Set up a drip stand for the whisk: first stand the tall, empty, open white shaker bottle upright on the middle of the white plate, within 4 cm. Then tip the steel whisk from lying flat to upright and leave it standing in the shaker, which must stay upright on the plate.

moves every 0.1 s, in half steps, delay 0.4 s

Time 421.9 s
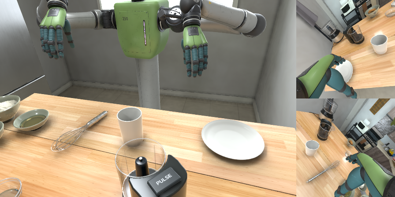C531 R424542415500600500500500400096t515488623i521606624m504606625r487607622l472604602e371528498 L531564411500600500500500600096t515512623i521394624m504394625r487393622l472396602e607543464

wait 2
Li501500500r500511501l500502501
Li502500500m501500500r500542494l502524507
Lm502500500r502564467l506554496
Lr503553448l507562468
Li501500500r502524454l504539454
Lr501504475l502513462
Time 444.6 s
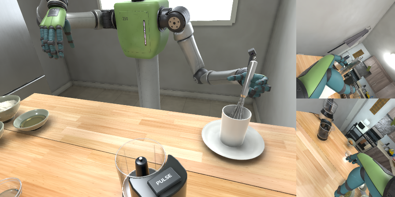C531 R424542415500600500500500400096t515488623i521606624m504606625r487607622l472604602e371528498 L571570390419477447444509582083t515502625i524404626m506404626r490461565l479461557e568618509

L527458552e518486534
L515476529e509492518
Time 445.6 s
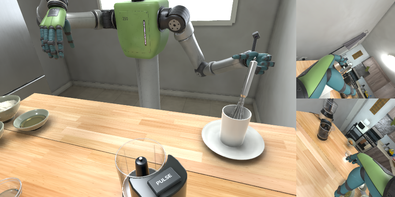C531 R424542415500600500500500400096t515488623i521606624m504606625r487607622l472604602e371528498 L583560412419477447444509582088t515505625i524401625m506402626r490460566l478461560e573615525

hold
hold
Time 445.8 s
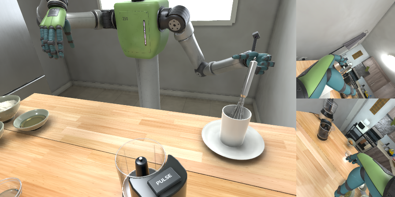C531 R424542415500600500500500400096t515488623i521606624m504606625r487607622l472604602e371528498 L583560412419477447444509582088t515505625i524401625m506402626r490460566l478461560e573615525

hold
hold
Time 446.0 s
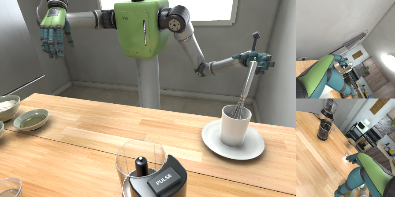C531 R424542415500600500500500400096t515488623i521606624m504606625r487607622l472604602e371528498 L583560412419477447444509582088t515505625i524401625m506402626r490460566l478461560e573615525

hold
hold
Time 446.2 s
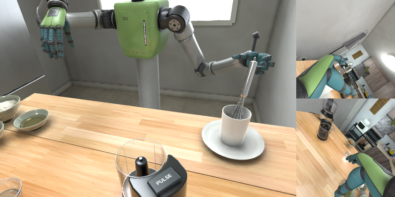C531 R424542415500600500500500400096t515488623i521606624m504606625r487607622l472604602e371528498 L583560412419477447444509582088t515505625i524401625m506402626r490460566l478461560e573615525

done
